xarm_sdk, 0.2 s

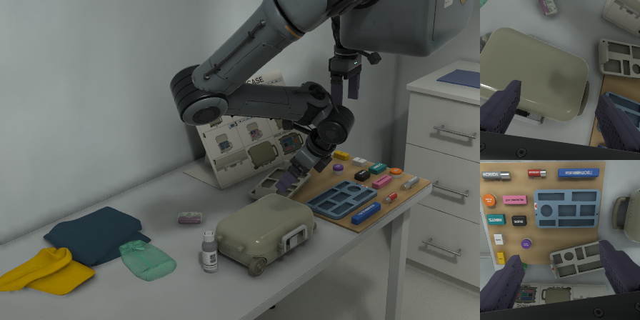R 259 -294 308, 0 0 -100, 0 100 0, 94. L 253 8 207, 59 -13 -79, -2 -99 15, 94. Base. Camera -423 1209 877, 52 -75 -41, -83 -56 -4
right.set_servo_cartesian([258.7, -294.2, 307.9, -180.0, 0.0, 180.0])
right.set_gripper_position(850)
left.set_servo_cartesian([252.8, 8.2, 206.7, 169.4, -36.2, 5.0])
left.set_gripper_position(850)
base.move(0.0, 0.0, 0.0)

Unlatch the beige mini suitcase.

right.set_servo_cartesian([259.1, -294.2, 308.0, -180.0, 0.0, 180.0])
left.set_servo_cartesian([241.1, 39.4, 193.4, 177.4, -34.9, -6.3])
base.move(-0.1, 0.1, 0.0)
